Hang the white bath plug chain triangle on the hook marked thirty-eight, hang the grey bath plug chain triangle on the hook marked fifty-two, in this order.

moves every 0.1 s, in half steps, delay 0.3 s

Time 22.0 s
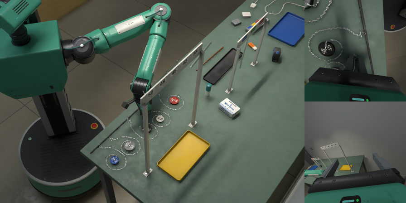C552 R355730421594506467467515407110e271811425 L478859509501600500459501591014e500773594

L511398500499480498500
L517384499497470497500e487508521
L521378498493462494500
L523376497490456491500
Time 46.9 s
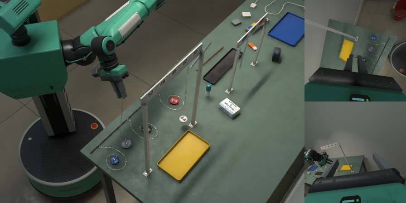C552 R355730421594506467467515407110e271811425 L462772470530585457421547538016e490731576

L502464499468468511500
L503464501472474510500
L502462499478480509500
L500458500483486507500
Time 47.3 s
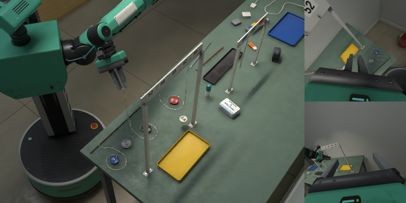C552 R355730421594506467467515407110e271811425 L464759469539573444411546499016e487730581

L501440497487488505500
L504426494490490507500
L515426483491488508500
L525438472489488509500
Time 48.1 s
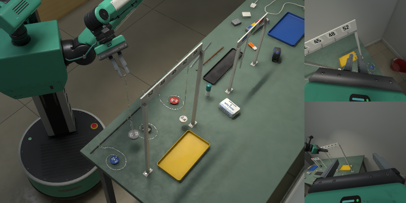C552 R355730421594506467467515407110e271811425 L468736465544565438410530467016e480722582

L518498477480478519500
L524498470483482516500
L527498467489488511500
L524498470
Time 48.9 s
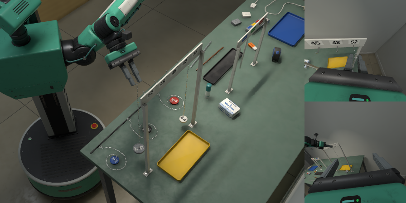C552 R355730421594506467467515407110e271811425 L479734452546561435418500442016e480719575

hold
hold
hold
hold
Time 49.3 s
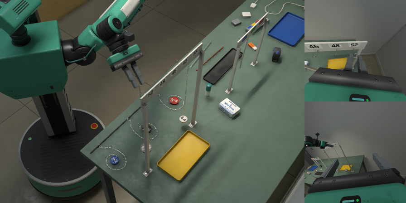C552 R355730421594506467467515407110e271811425 L480734451546560435418500442016e480719574

L501502497
L506506493
L507510491
L505508491
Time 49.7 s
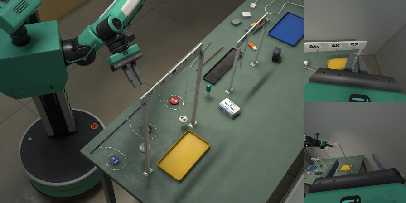C552 R355730421594506467467515407110e271811425 L480734451546560435418500442016e480719574

L501504497500500500500
hold
hold
hold
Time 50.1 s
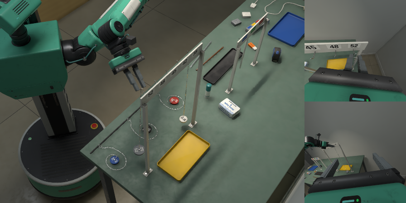C552 R355730421594506467467515407110e271811425 L482736448546560435418500442016e481719573

L498498501
hold
hold
hold
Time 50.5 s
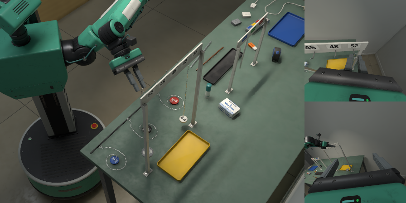C552 R355730421594506467467515407110e271811425 L482736448546560435418500442016e481719573

hold
hold
hold
hold
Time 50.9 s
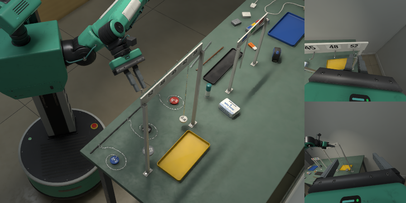C552 R355730421594506467467515407110e271811425 L482737448546560435418500442016e481719573

hold
hold
hold
L499500503
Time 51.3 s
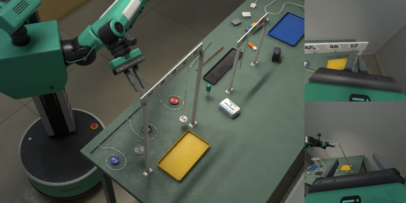C552 R355730421594506467467515407110e271811425 L482737448546560435418500442016e481719573

L500504500
L502506499
L504508498
L504508498
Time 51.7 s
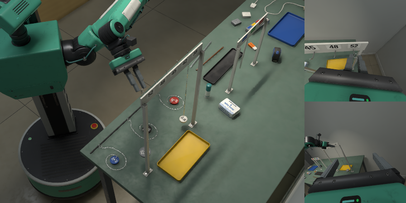C552 R355730421594506467467515407110e271811425 L482737448546560435418500442016e481719573

L502508499
L501506497
L501506497
L503506497
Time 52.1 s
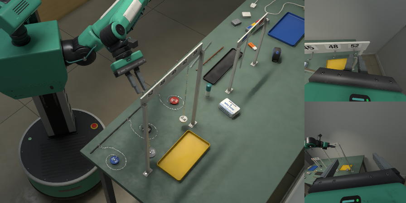C552 R355730421594506467467515407110e271811425 L483739448546560435418500442016e482720572

L504506498
L502502499
hold
hold
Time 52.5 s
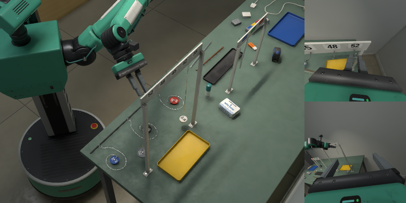C552 R355730421594506467467515407110e271811425 L484741447546560435418500442016e483720572

hold
hold
hold
L498498501500500500514
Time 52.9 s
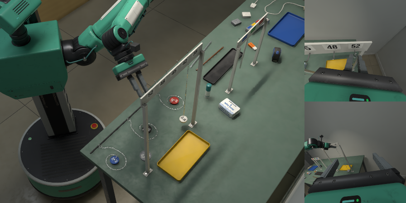C552 R355730421594506467467515407110e271811425 L484741446546560435418500442016e483721571

hold
hold
L497498503
hold
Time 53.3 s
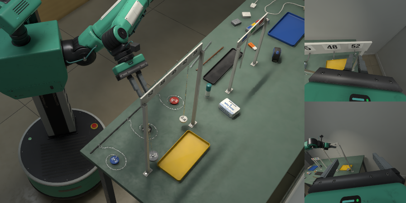C552 R355730421594506467467515407110e271811425 L485741446546560435418500442026e483721571

hold
hold
hold
hold
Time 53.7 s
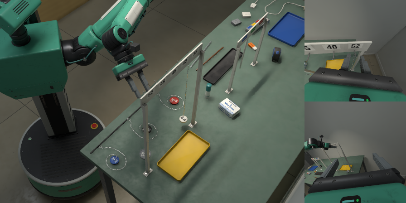C552 R355730421594506467467515407110e271811425 L484741446546560435418500442030e483721571

hold
hold
hold
hold
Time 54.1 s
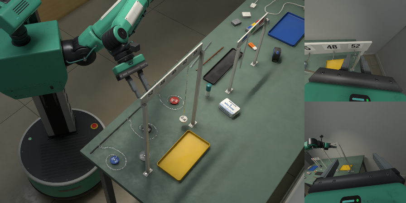C552 R355730421594506467467515407110e271811425 L484741446546560435418500442030e483721571

hold
L489496509
L479492518
L463488531e497500514
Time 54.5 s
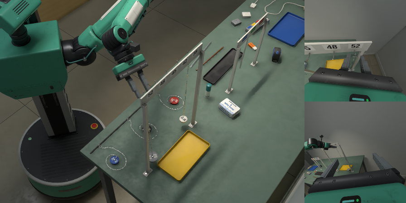C552 R355730421594506467467515407110e271811425 L484741446546560435418500442030e483721571

L452486540500500500527
L444484548
L440484549500500500540
L442484548500500500539
